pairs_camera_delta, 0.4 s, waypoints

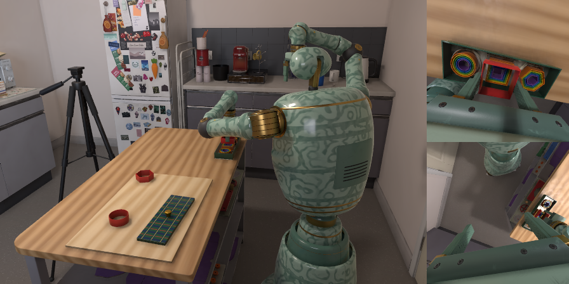R 398 -311 1622, 2 93 36, -89 18 -42, 110. L 82 -27 1783, 1 93 37, 22 -36 91, 68. Base. Camera 695, -2 -93 -36

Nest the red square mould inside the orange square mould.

R: position x=+0 y=+0 z=+0 | L: position x=+0 y=+13 z=+7 rotation rx=+0.0 ry=+1.0 rz=+0.3 grip=-4 | base forward=+0 left=+0 turn_left=+0.0
